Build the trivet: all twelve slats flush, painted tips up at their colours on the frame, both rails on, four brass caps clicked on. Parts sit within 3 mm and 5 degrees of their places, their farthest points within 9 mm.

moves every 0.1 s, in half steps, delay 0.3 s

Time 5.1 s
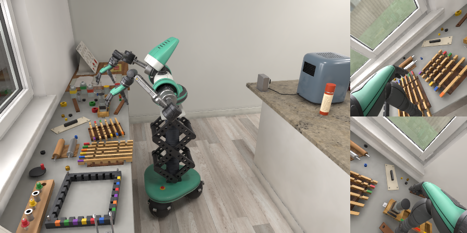C526 R372671736500600501401500485096t515488623i521606624m504606625r487607622l472604602e402646822 L411674643500600500599500515096t515512623i521394624m504394625r487393622l472396602e495681630

hold
R503492501 L502494499
R503478501e504484498 L504478500e496488500
R503460501e506468499 L504460500e496472500
R503446501499500503500e510454498 L503444501499500503500e497456499
R503446501e510454498 L503446501e498452501
R500452500500500500500e510456498 L502452499e500454500
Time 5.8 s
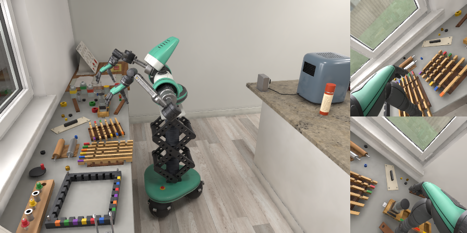C526 R372668736500600501401500485096t515488623i521606624m504606625r487607622l472604602e403645821 L411671643500600500599500515096t515512623i521394624m504394625r487393622l472396602e494681630

R497460499e508460498 L499458498e503456501
R497466499e506464499 L497464499e501460502
R497464499e506464499 L497464499499498498500e500462500
R498472501e504468500 L500472500e498470501
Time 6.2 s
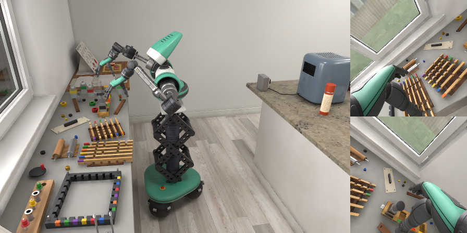C526 R373657736499600501401499485096t515488623i521606624m504606625r487607622l472604602e405635821 L412659643499600500599501514096t515512623i521394624m504394625r487393622l472396602e494671630

Re501478502 L500486500e496488502
hold
hold
hold
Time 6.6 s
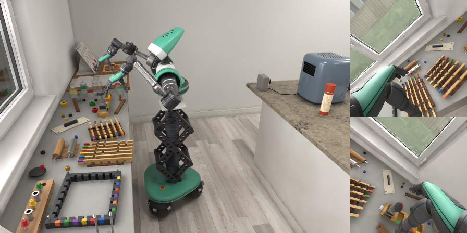C526 R372650736500600501401500485096t515488623i521606624m504606625r487607622l472604602e406628821 L411653643500600500599500515096t515512623i521394624m504394625r487393622l472396602e494663630

R497496499499500498500
R500496500
Li499500500m500505500r500501500
Li497500500m500529496r500518501l500505503
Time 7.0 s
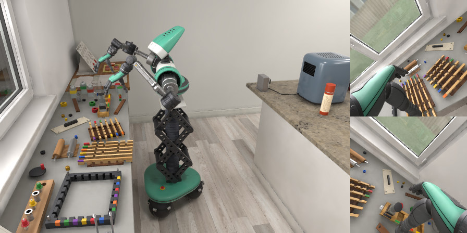C526 R372651736500600501401500485096t515488623i521606624m504606625r487607622l472604602e406627821 L411653643500600500599500515096t515512623i521394624m504394625r487393622l472396602e493663630

Li496500500m501553477r501547490l503533506
Li495500500m502551460r502562461l507560489
Lm502529456r502542450l507556460
Lm501510473r501516459l502527455
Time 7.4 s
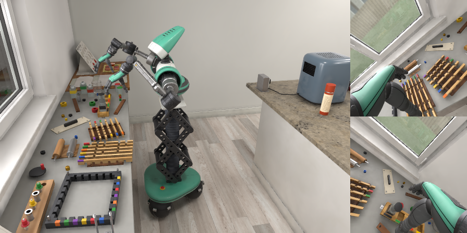C526 R372651736500600500401501485096t515488623i521606624m504606625r487607622l472604602e406627821 L411653643500600500599500515093t515512623i519394624m504415623r488406623l472400605e493663630

hold
Lm500501497
Lr501500498l501500496
hold
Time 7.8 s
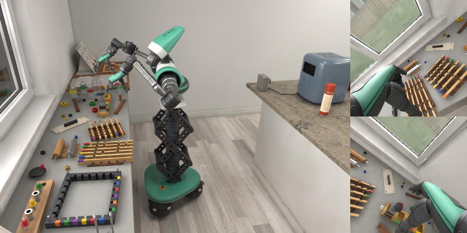C526 R372651736500600500401501485096t515488623i521606624m504606625r487607622l472604602e406627821 L411653643500600500599500515072t515512623i515395624m506456576r490459570l478462566e493663630

hold
hold
hold
hold
hold
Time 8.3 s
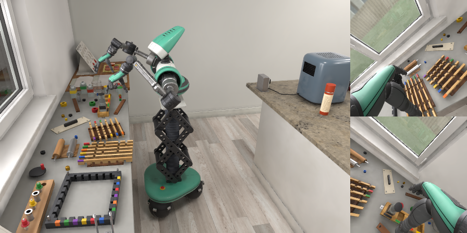C526 R372651736500600500401500485096t515488623i521606624m504606625r487607622l472604602e406627821 L411653643500600500599500515072t515512623i515395624m506457575r491460567l479461560e493663630

hold
L500500500
Le491512500
L502500499e485516501
Le478520501
Le472524502
L500500500e470526503
Le460528505
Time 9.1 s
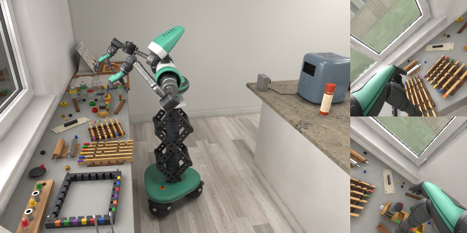C526 R372651736500600500401500485096t515488623i521606624m504606625r487607622l472604602e406627821 L411653643500600500599500515072t515512623i515395624m506457575r491460567l479461560e491666630

Le455532508
Le454532510
Le467522509
hold
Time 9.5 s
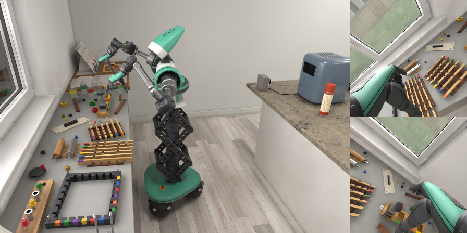C526 R372651736500600500401500485096t515488623i521606624m504606625r487607622l472604602e406627821 L411653643500600500599500515072t515512623i515395624m506457575r491460567l479461560e485670631

hold
L502498499
hold
hold
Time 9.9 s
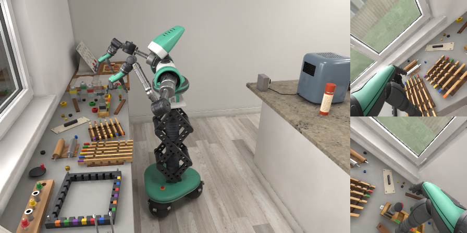C526 R372651736500600501401500485096t515488623i521606624m504606625r487607622l472604602e406627821 L411653643500600500599500514072t515512623i515395624m506457575r491460567l479461560e478675633

hold
R506506528500498500500 L483520510502496499500t500496501i500509502e516498497
R511514557 L465540521500494500500t500491502i500515502e531494495
R511520576500498500500 L455552528500494500500t500489501i500516501e532488494
R514522582500496500500 L452552529500494500500t500487500i500511500e530480493
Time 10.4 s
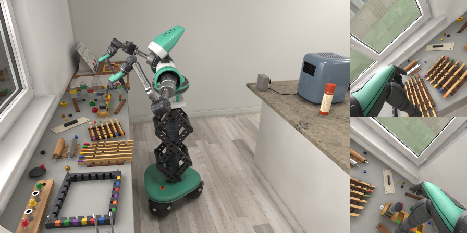C526 R372651736500600501401500485096t515488623i521606624m504606625r487607622l472604602e406627821 L411653643500600500599501515072t515512623i515395624m506457575r491460567l479461560e478675633

R515522584 L450558530500492500500t500490500i500511500e520482495
R514522582500496500500 L449558528501492502500t500489500i500512500
R513522580502496499500 L450558526501492502500t500488500i500511500
R516524581502496499500 L448558526501492502500t500490500i500512500
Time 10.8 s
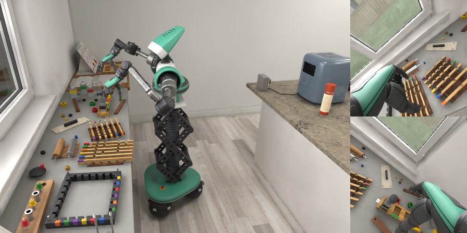C526 R375655752500600500402500482096t515488623i521606624m504606625r487607622l472604602e408631836 L401664648501600500598499520048t515498625i515414625m506457575r491460567l479461560e485672631

R516522581502496499500 L448558526501492502500t500490500i500513500
R514522582500496500500 L447558529501492502500t500491500i500506500
R514520582499496498500 L449558528498492501500t500490500i500506500
R514522582499496498500 L449558528498492501500i500502500
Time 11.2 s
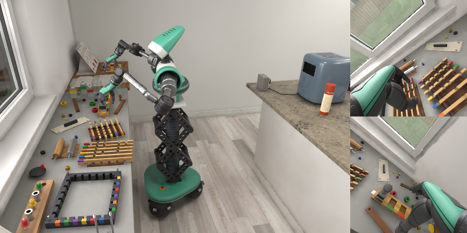C526 R378660769500600500402500480096t515488623i521606624m504606625r487607622l472604602e414637853 L391677654500600501597500525027t515485625i515429626m506457574r491460567l479461560e483671631

R514522582502496499500 L451558527500492500500t500492498i501512497m500500499r500500498l500500499
R514522582502496499500 L451558527500492500500t500498500i500501500m500499500r499500500
R514522582500496500500 L451558527498492501500t500498499i500502499
R514522582500496500500 L451558527499492503500t501489497i502508497m500500498r500500498l500500499
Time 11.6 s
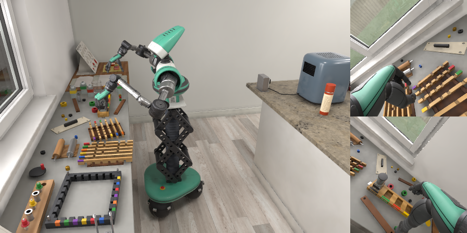C526 R381665786500600500403500477096t515488623i521606624m504606625r487607622l472604602e426644868 L380689660500600500595500531013t515474625i515436626m506457574r491460566l479461560e473678635

R516522581 L453554527501492502500t500498500i500497500m500501500r501500500l500500501
R516522581500496500500 L459546521500494500500m500500501
R516522581 L477528513500496500500r500500501
R514520582500496500500 L493510503
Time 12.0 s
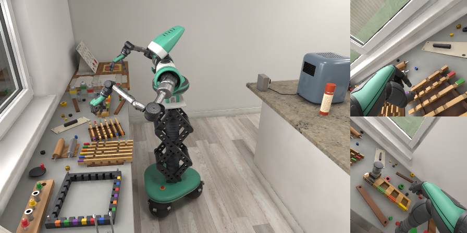C526 R384670803500600500403500474096t515488623i521606624m504606625r487607622l472604602e443651880 L369702666500600500593500536001t516466622i517444623m506456573r490460565l478461559e464686640

R516522581e583526512
R516522581502496499500 L502498499
R514522582
R514522582500496500500
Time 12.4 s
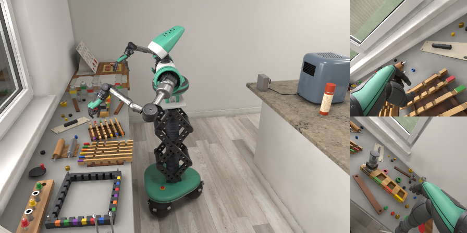C526 R387674820500600500404500471096t515488623i521606624m504606625r487607622l472604602e463656886 L365707668500600501592499538009t515470624i516437625m506456575r490460566l478461560e460689644

R513520575
R511518566500498500500
R508510540
R502504514502498499500e506506499
